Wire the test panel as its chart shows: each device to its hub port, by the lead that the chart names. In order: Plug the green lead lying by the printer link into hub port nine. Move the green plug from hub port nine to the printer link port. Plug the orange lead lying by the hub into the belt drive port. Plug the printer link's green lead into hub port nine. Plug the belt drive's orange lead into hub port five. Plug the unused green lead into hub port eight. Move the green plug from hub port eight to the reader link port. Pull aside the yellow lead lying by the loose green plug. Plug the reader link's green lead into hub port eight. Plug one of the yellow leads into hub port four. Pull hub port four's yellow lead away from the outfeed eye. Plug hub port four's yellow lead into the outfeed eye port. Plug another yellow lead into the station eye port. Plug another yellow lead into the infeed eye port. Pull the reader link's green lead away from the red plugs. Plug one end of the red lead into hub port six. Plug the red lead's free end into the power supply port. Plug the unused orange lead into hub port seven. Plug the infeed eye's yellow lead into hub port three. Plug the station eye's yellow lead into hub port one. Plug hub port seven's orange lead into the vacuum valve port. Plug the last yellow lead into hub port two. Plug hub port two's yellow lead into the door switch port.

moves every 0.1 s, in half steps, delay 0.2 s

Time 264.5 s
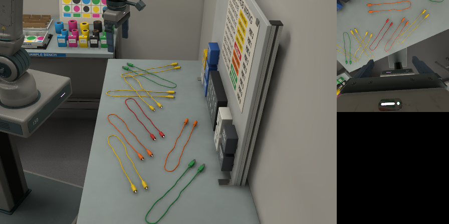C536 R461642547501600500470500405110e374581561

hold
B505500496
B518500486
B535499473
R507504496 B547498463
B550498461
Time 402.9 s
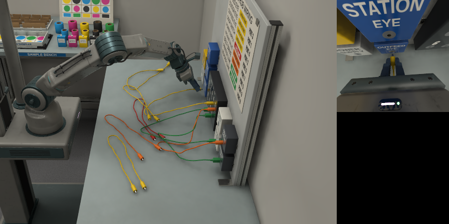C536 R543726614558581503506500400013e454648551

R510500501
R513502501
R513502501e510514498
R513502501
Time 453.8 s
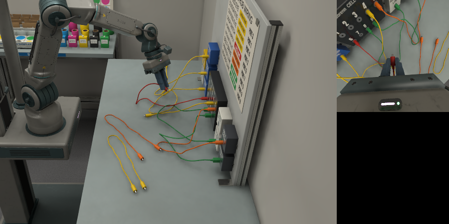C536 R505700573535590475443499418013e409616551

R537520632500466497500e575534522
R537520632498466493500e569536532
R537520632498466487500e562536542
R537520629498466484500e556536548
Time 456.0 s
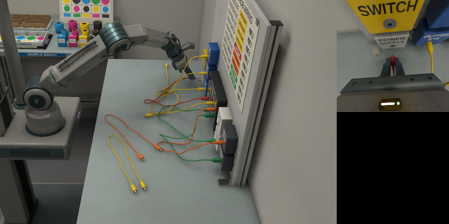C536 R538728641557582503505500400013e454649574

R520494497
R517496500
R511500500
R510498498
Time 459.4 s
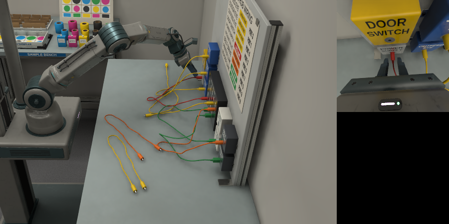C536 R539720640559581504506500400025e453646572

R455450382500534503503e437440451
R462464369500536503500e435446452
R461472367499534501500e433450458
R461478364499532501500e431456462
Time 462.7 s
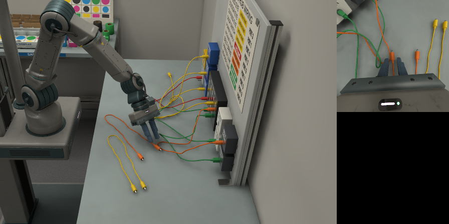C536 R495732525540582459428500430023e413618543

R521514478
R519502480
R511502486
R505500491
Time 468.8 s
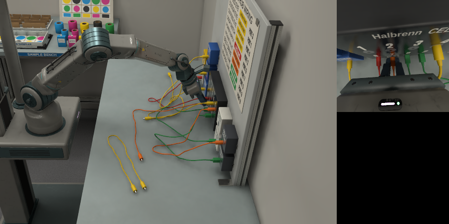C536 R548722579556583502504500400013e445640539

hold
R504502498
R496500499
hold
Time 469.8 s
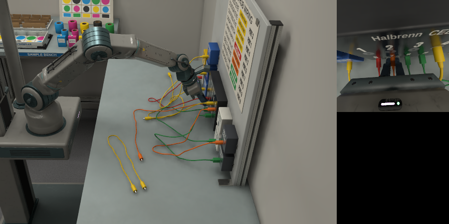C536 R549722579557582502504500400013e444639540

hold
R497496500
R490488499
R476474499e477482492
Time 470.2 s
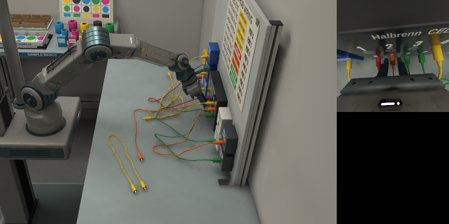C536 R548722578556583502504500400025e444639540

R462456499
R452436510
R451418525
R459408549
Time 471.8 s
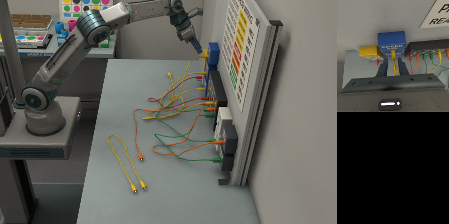C536 R541678614557582502505500400028e439631557

R511512500
R506506500
R503502500
hold
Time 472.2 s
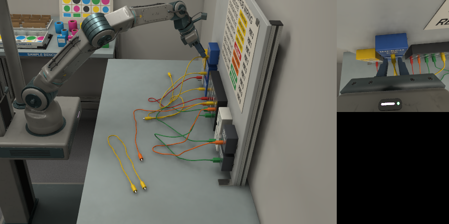C536 R545682614557582502505500400028e442634558

hold
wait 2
R504506498500500500494
R508512497
R508510497
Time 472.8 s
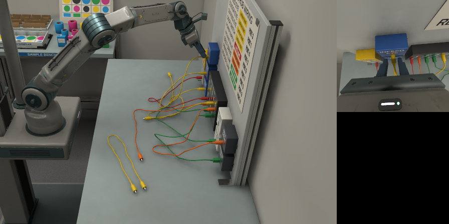C536 R545682614557582502505500400028e443635558

R504504498
hold
R500500500500500500478
hold
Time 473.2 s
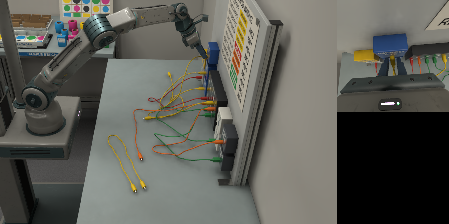C536 R546683614557582502505500400022e444635558

hold
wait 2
R503500500
R508500500
R514500500
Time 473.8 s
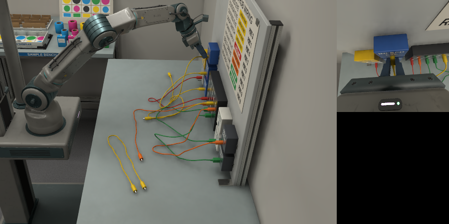C536 R546684614557582503505500400013e444636558

R517500500
hold
hold
R510500498
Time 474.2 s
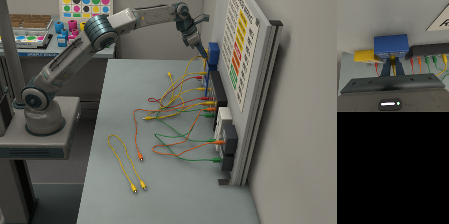C536 R547683614556583502505499400013e445637559

R504500498
R501500499
hold
R503500497501500499500
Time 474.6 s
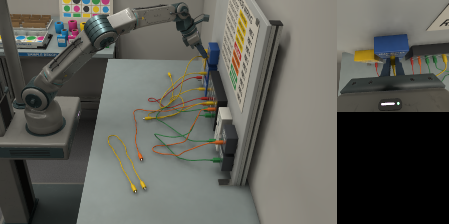C536 R547683614557582502505500400013e444636559

hold
hold
R504500498499500499512
hold
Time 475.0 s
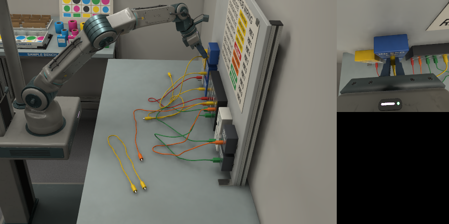C536 R547683614557582503505500400013e444636558

hold
hold
R497498500
R492492500
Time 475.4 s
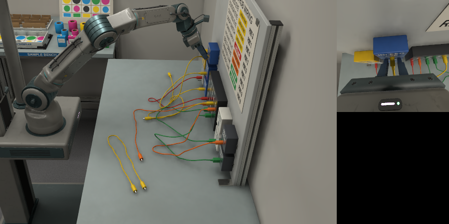C536 R547684614557582503505500400025e444636559

R483482500
R466464498500502500500
R450452494501510501500
R442448486501532501500e456466511
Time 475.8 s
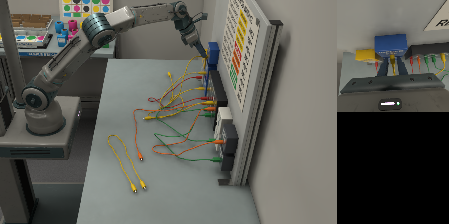C536 R545681614558582503505500400025e443635558

R440456479500554503500e464474529
R449472476499568504500e480486541
R458484474500572503500e497498547
R468498470500574503500e511510544
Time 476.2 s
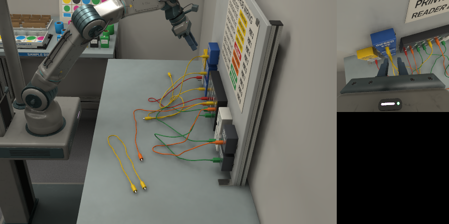C536 R533672611555583489479500402025e434628560

R471504470500574503500e521518542
R470508471500574503500
R468512470500572503500
R465518467501572501500
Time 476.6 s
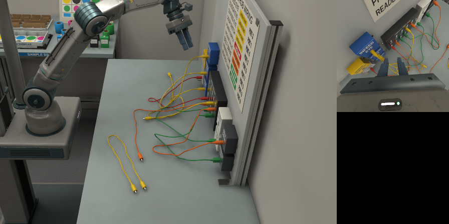C536 R526671605541584464434500425025e435629569

R464522465501572501503
R461524463501572501500
R461528463501572501500
R459530459503572500500e518514490
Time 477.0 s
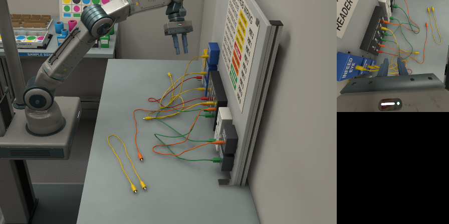C536 R519675598518585450406500467028e439633574

R459534459503572500500e517510480
R457538456503572500500e511504474
R455540457503572500500
R451544456503572500500
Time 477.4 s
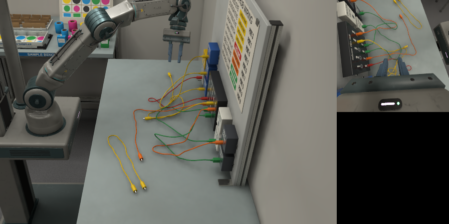C536 R511682590491586450402500517028e442635573

R449550452501572499500e482482475
R445564448501570499500e473474477
R441576443503566497503e467472477
R442594445503558497500e475478474
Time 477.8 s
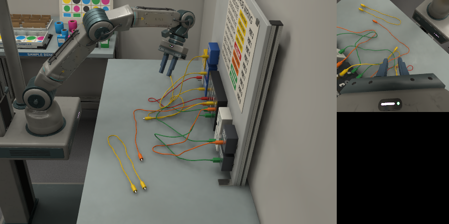C536 R501692580469587462423500563028e441634567

R451604450501548499500
R464604468501538499500
R480596481501530499500e513510510
R488578492501524499500e516514526
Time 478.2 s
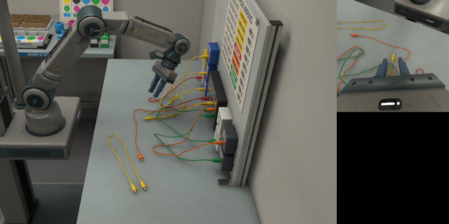C536 R490711570458588477452500588031e436629562

R496560499500518500500e515514528
R499538499499510499500e512510517
R501522499499506499500e506506514
R500510500e502502513
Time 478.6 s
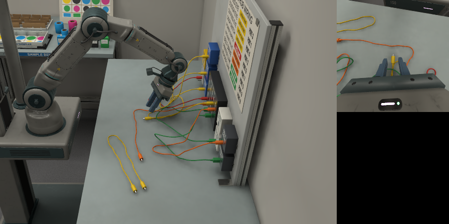C536 R488726568455588485467500595031e439632565

R500504500e499500513
Re499500513
hold
hold
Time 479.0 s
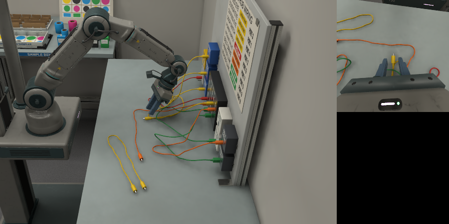C536 R488728568455588485469500595031e440633568

hold
R496512496500508500495e503502511
R493526493500514500492e505508518
R493534493501514501500e509512522
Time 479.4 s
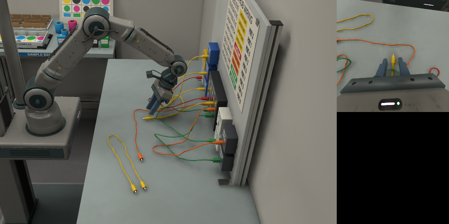C536 R488728568455588485469500595031e440633569

R496534496501510501500e510512521
R497528497500506500500e509510520
R499520499e506508517
R500512500e503506514
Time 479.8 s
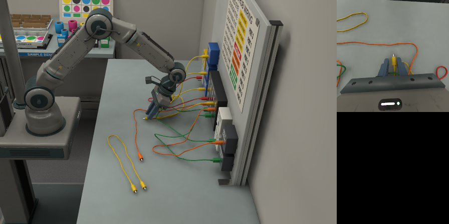C536 R487735567453588490478500598023e441635573

R500506500501500499477e502504513
hold
hold
hold
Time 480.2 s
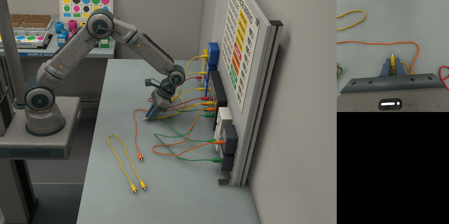C536 R487737567454588491479499598013e442636576

hold
R501492499
R501480499499496501500
R500456500500492500500
R500434500500488500500
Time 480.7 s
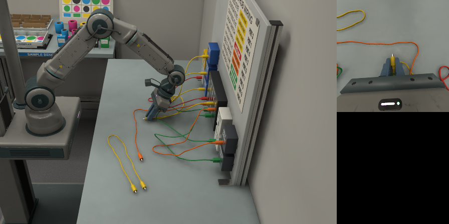C536 R487737567454588491479499598013e442636576

R503408500500480500500
R508392500500468500500
R517390500500452500500
R523400499500438500500
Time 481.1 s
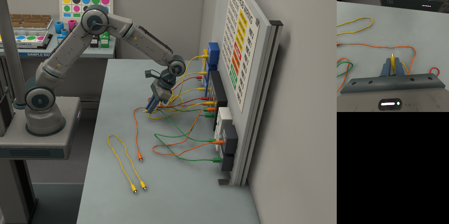C536 R487724567455588487470499595013e437631576

R530422501499430501500
R533442501499428501500
R534462499500428500500
R534472499500430500500
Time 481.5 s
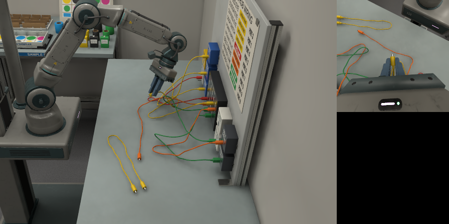C536 R492704567464588470435500576013e430626576

R534480499500430500500
R535488501500428500500
R535494501501428499500
R535498501501428499500
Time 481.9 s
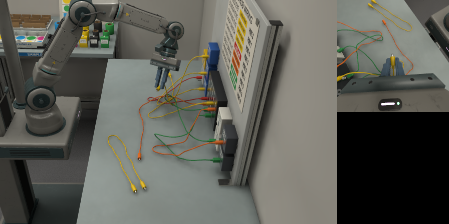C536 R499698567483588456406500535013e425624577

R537500499501430499500
R538504501500430500500
R538506501500428500500
R537506499501428501500
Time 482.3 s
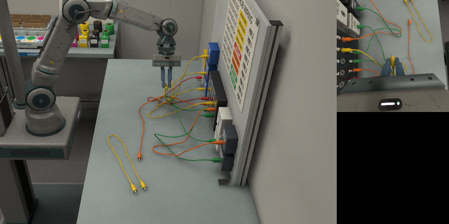C536 R506697567507588454401500485013e420621574

R538506501503428500500
R540508499501430499500
R544510500500428500500
R547510500501428501500
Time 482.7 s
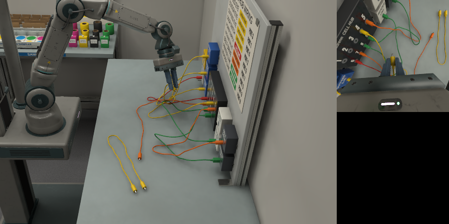C536 R514698567528588463421500439013e416619570

R552514500501428501500
R558518500501430499500
R565522501501434499500
R568526501501442499500e555528448
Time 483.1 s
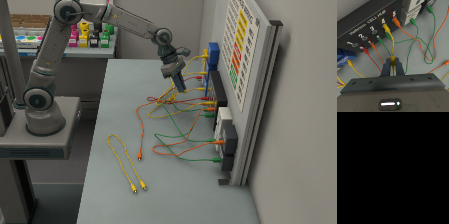C536 R523700567543589482460500408013e417619565

R559526501500458500500
R547522500500476500500
R531514505500488500500
R520508502
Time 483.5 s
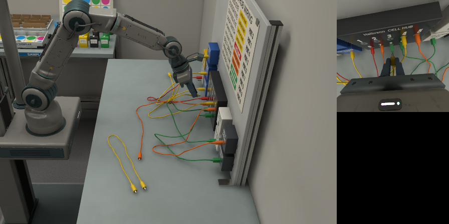C536 R536705567547588500499500400013e427624556

R508504500500498500500
hold
hold
R500500500
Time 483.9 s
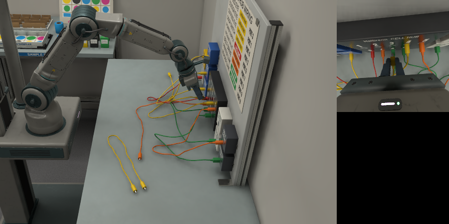C536 R541707568547588502505500400013e432627554

hold
hold
R507496498501498499500
R516494498
R523494497
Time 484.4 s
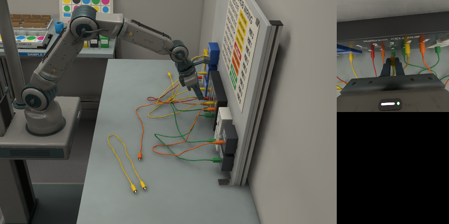C536 R541707568547588502505500400013e432627554

R521496498500498500500
R517498500
R511498500
R510500501
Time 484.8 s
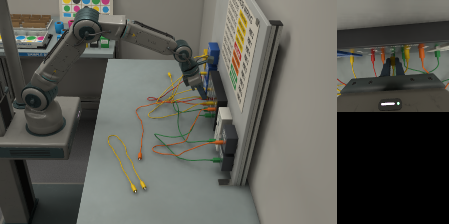C536 R545706568547588503506501400013e435629553

R510500501
R511500500
R513500501
R511500500
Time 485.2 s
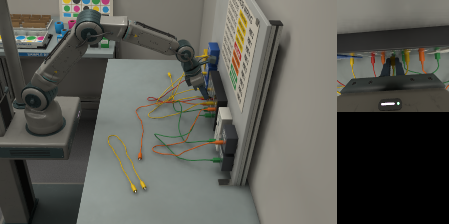C536 R547706568547588503506501400013e436630553

hold
hold
R514502500
R520504500
R523504499
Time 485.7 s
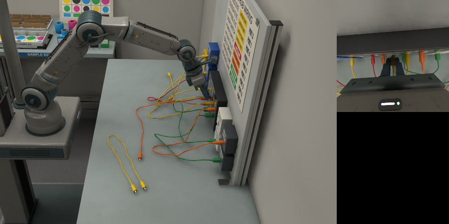C536 R548706568546589503506501400013e438631553

R523504499
hold
R514502500
R506500500
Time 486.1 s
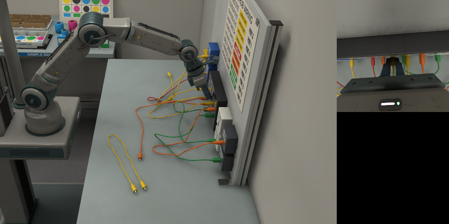C536 R549706568546589503506501400013e439632554

R497500500
R496500499
R496498499
hold
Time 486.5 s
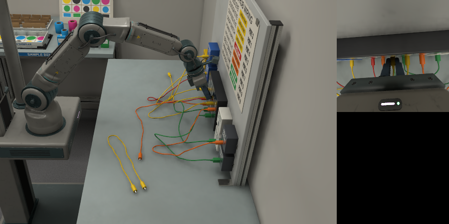C536 R549706568547588503506501400013e438631554

hold
R496498499501500501512
hold
R499498499500500500500
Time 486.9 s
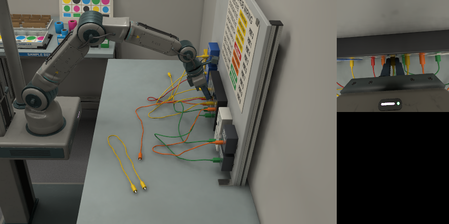C536 R549706568547588504506501400014e438631554

hold
R497496500
R490488499
R479472499
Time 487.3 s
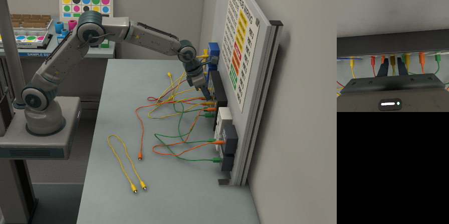C536 R549706568547588504506501400025e438631553

R466454501
R456434511500494500500
R450418529501484501500
R452412553500472503500
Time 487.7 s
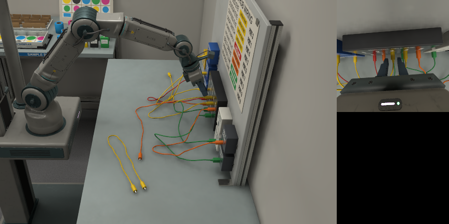C536 R544699568547588504507501400025e433628553

R458414579499460504500
R463428603499448504503
R466444617499442504500
R465464624499438504500
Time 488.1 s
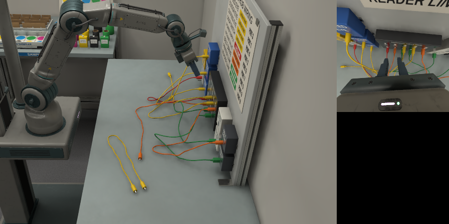C536 R534682580544589513528500404025e424622554

R462484630497436506500
R461502631497434506500
R462516630496436504500
R463528625497438503500
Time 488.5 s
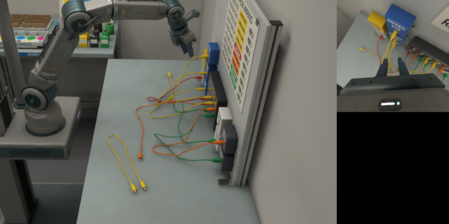C536 R526676606532591528567500425028e425622557

R462540624497438503500
R463552620497440503500
R466566614496444502500e557548535
R469580605497448500500e555552538
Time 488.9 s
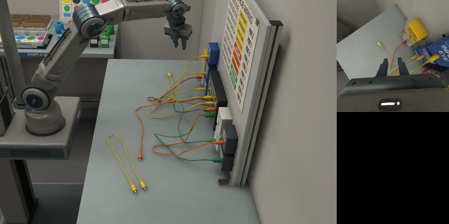C536 R518682631515592536592500462028e434628562

R472590593497454500500e552552541
R476600580497458500503
R480604567497462500500
R484604548499468499500
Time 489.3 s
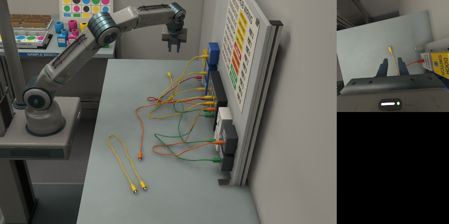C536 R512699652501593536600500496028e445638570

R489594534499476499500
R493580519499482499500
R497566509500486500500
R499548501500490500500
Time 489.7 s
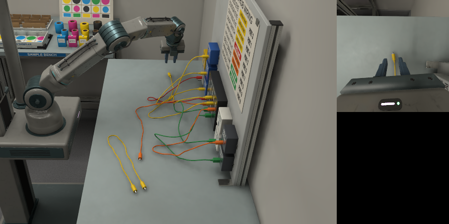C536 R509719661494594534598500517031e453648577

R500528500
R500514500500498500500
hold
hold
